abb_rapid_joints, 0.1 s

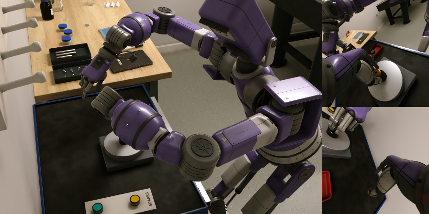R joints 130 67 -92 110 77 -56 3, 563 -245 125, 29 -18 -94, 75 65 10, 35, tips 16 12 124, 15 81 125, 6 43 74, -10 40 66. L joints 116 20 -76 77 117 -81 -55, 496 -37 93, 0 0 -100, 39 92 0, 27, tips 16 -25 124, 24 -66 125, 6 -67 125, -10 -42 57. Torso joints 421. Base. Camera 665 862 888, -25 -75 -61, -95 32 -1
T_ROB_R: MoveAbsJ [130.3,66.5,-91.8,110.5,77.3,-56.1,3.0], vmax, fine, tool0;
T_ROB_R: g_MoveTo 35.0;
T_ROB_R: Set_thumb [15.5,12.1,124.4];
T_ROB_R: Set_index [15.1,80.9,125.2];
T_ROB_R: Set_middle [6.3,43.5,74.0];
T_ROB_R: Set_ring [-9.9,40.5,65.9];
T_ROB_L: MoveAbsJ [116.1,20.0,-76.4,76.9,116.5,-81.4,-55.1], vmax, fine, tool0;
T_ROB_L: g_MoveTo 27.1;
T_ROB_L: Set_thumb [16.4,-24.7,124.3];
T_ROB_L: Set_index [23.9,-66.2,125.1];
T_ROB_L: Set_middle [5.7,-67.4,124.9];
T_ROB_L: Set_ring [-10.2,-41.9,56.9];
Set_torso [421.0];
Set_base [0.0,0.0,0.0];

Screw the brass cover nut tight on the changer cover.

T_ROB_R: MoveAbsJ [130.2,66.5,-91.8,110.5,77.3,-56.0,3.1], vmax, fine, tool0;
T_ROB_R: g_MoveTo 35.2;
T_ROB_R: Set_thumb [15.7,12.0,124.4];
T_ROB_R: Set_index [15.3,80.6,125.3];
T_ROB_R: Set_middle [6.3,43.5,74.1];
T_ROB_R: Set_ring [-9.9,40.5,65.8];
T_ROB_L: MoveAbsJ [117.7,25.9,-79.6,87.7,110.4,-69.5,-34.0], vmax, fine, tool0;
T_ROB_L: g_MoveTo 28.2;
T_ROB_L: Set_thumb [15.4,-24.8,124.3];
T_ROB_L: Set_index [23.9,-67.7,125.1];
T_ROB_L: Set_middle [5.6,-68.0,124.9];
T_ROB_L: Set_ring [-10.2,-40.9,61.9];
Set_base [-0.1,0.0,0.0];
